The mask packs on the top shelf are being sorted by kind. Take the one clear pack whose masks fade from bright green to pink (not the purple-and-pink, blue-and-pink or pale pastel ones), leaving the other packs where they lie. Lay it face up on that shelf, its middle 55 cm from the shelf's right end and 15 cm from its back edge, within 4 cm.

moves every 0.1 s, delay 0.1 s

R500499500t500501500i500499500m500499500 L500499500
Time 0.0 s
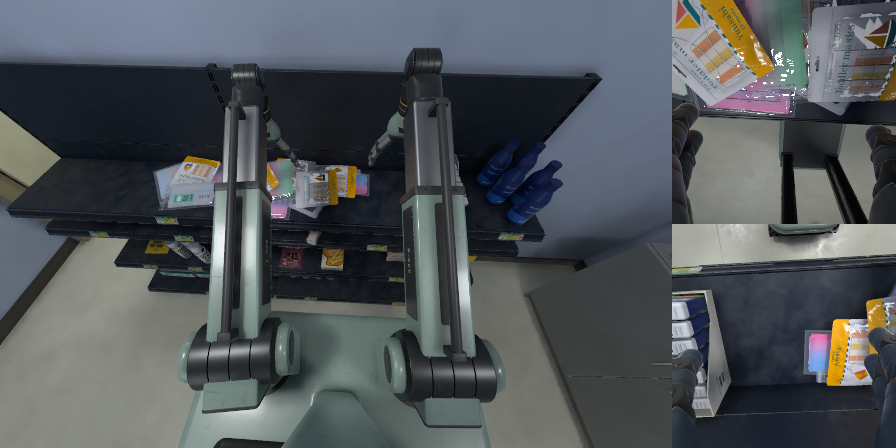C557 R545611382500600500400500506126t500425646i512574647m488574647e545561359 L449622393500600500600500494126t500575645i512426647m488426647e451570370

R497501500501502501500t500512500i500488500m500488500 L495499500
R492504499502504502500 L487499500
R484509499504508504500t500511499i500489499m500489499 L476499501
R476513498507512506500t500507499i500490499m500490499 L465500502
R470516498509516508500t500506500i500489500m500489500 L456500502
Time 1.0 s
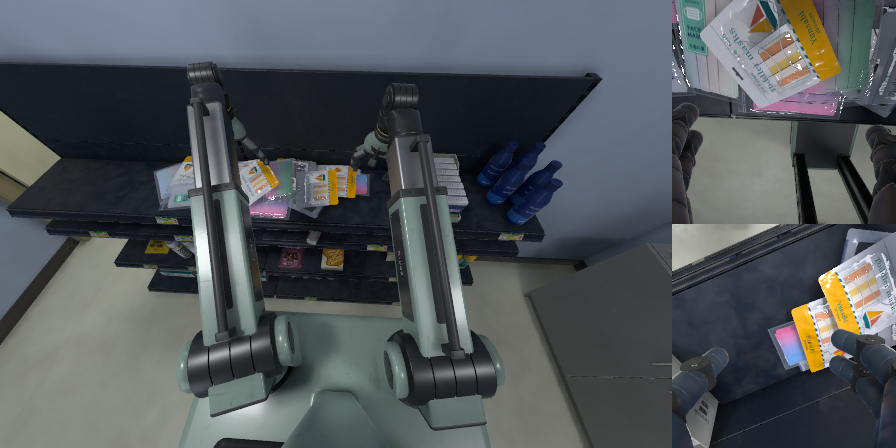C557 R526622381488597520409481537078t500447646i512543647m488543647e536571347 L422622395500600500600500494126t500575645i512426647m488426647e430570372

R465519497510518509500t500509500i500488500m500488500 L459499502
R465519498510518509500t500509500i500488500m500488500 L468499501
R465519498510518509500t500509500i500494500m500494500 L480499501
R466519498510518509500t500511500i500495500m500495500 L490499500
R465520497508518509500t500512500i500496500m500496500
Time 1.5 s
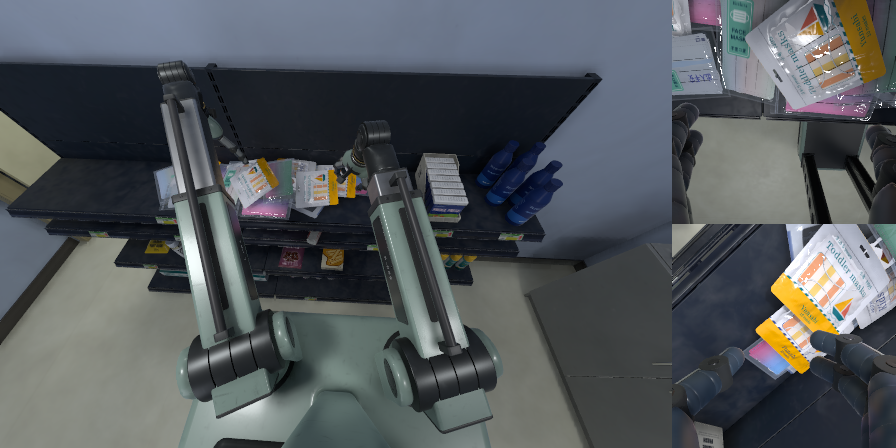C557 R509631381484590539427462557050t500461646i512528647m488528647e526582335 L407622396500600500600500494126t500575645i512426647m488426647e416569373

R463521497506519509500t500512500
R461521498505520508500t500504499i500495499m500495499
R460521499505520507500t500512496i500489497m500489497
R459521498506520508500t500505499i500496499m500496499
R459522498508519508500t500511498i500494499m500494499
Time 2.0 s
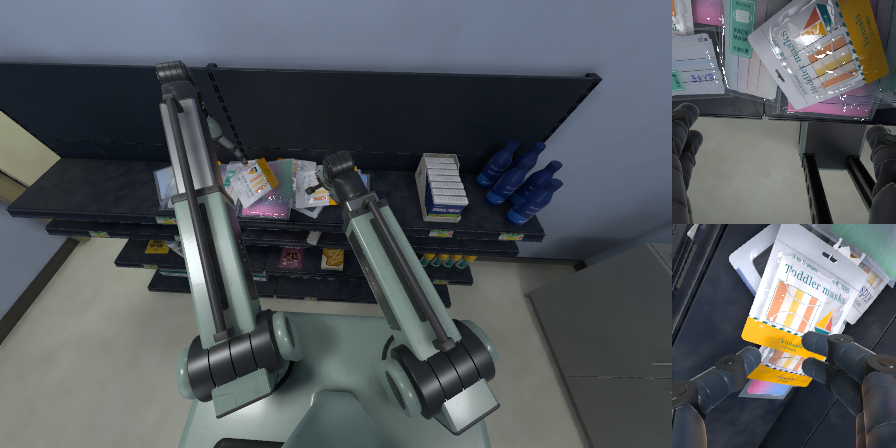C557 R492641381487584552453448571026t500476644i512519645m488519645e512593327 L407622396500600500600500494126t500575645i512426647m488426647e415569373

R460522497510518508500t500497502i500506502m500506502
R462522497512516508500
R462522498514515508500
R461522498515515508500
R457523498513515508500
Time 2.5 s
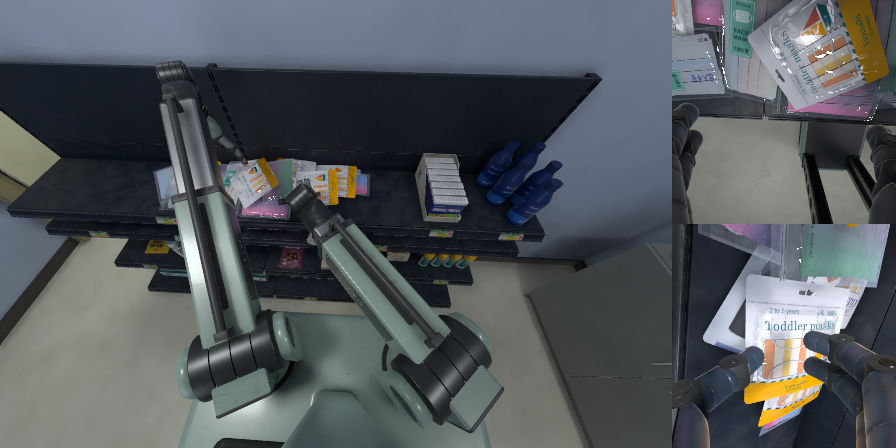C557 R474651380494572569479432570031t500475645i512524647m488524647e495606319 L407622396500600500600500494126t500575645i512426647m488426647e415569373

R454524497511515509500
R458522498509513508500
R468517498506511506500
R481510499504507504500
R492505500
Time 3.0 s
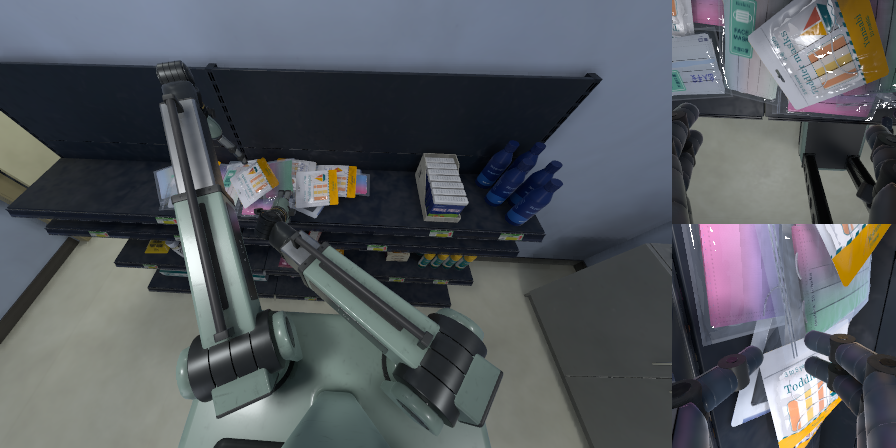C557 R456665379503561579501421561032t500475645i512524647m488524647e475624314 L407627394500600500600500494126t500575645i512426647m488426647e416573372

R498501500
hold
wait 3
R502499500
R502498500 L502498500
hold
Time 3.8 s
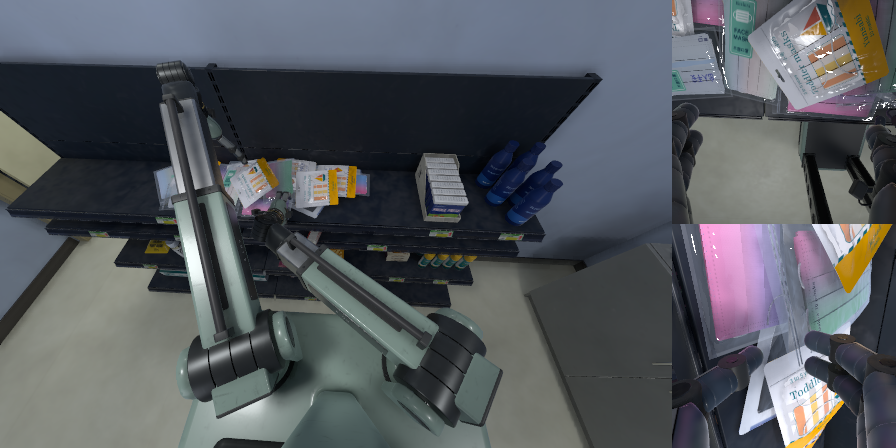C557 R455666378503560580503420560032t500475645i512524647m488524647e472626314 L407627394500600500600500494126t500575645i512426647m488426647e415573372

hold
hold
R499501506
R496503513
R495503518
R494502518
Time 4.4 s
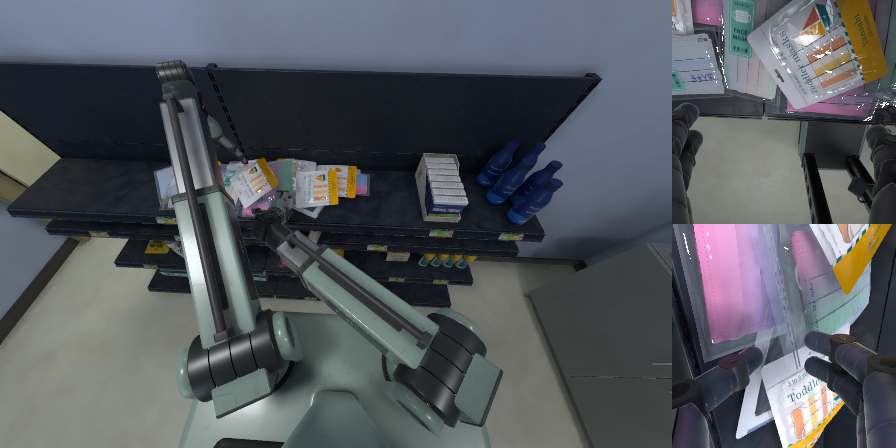C557 R454662382503560580503420560032t500475645i512524647m488524647e471622317 L407622396500600500600500494126t500575645i512426647m488426647e416569373

R493500517
R492499516
R490498514
R490498512
R493498507
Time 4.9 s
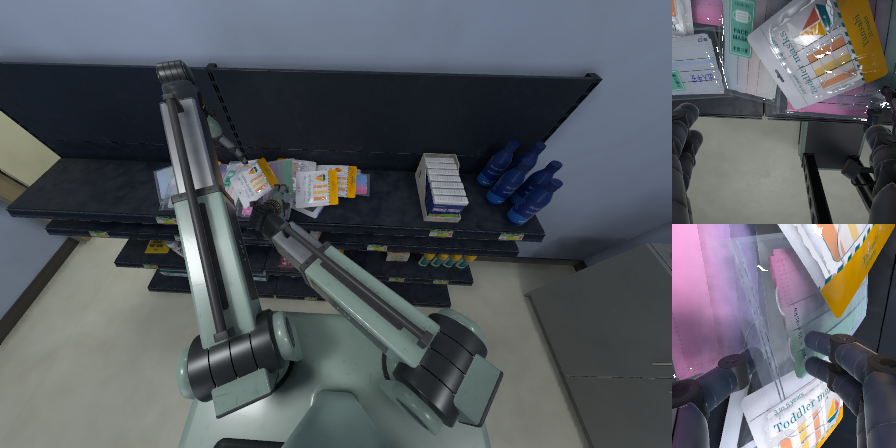C557 R451667388503560580503420560032t500475645i512524647m488524647e467627323 L407626394500600500600500494126t500575645i512426647m488426647e416573372

hold
hold
R500499500t500505500i500495500m500495500
hold
Rt500505500i500494500m500495500
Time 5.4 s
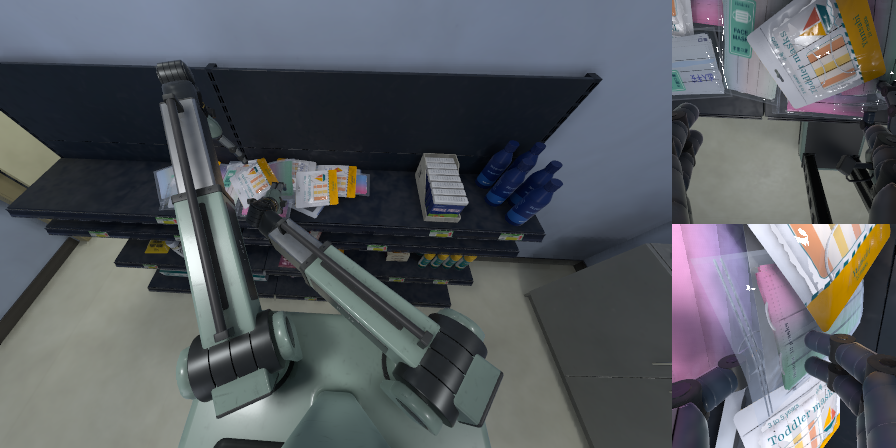C557 R449667390503560580503420560031t500475645i512524647m488524647e465627324 L407626394500600500600500494126t500575645i512426647m488426647e416573372

Rt500505500i500494500m500494500
Rt500505500i500495500m500495500
Rt500505500i500494500m500494500
Rt500505500i500494500m500494500
Rt500505500i500494500m500494500
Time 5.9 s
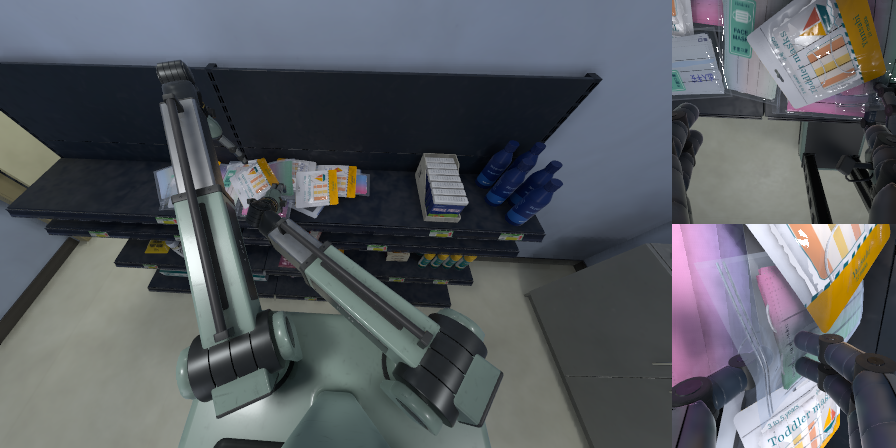C557 R449667390503560580503420560015t500483645i512515647m488515647e465627324 L407626394500600500600500494126t500575645i512426647m488426647e416573372

Rt500505500i500494500m500494500
Rt500505500i500493499m500494499
Rt500506500i500493499m500493499
Rt500506499i500493499m500493499
Rt500507499i500493499
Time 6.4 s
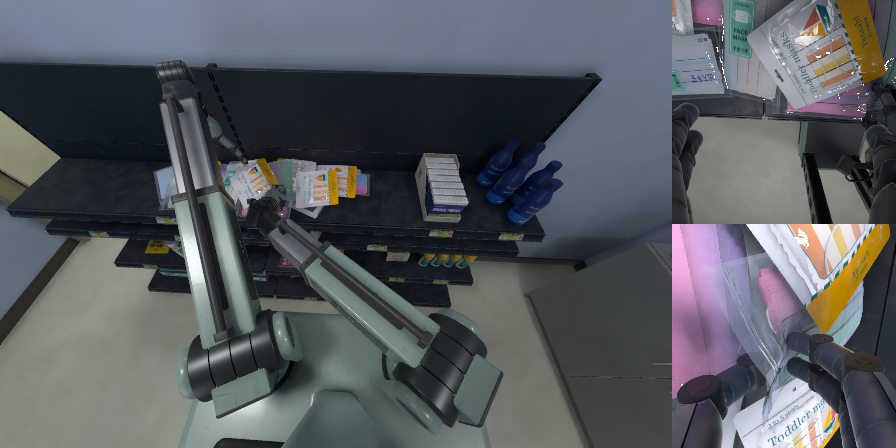C557 R449667390503560580503420560003t500489646i512509648m488508647e465627324 L407626394500600500600500494126t500575645i512426647m488426647e416573372

Rt500505499i500492499m500494500
Rt500505498i500494497m500496498
Rt500513494i500488494m500490495
Rt500520490i500482491m500484492
Rt500522488i500481491m500483492
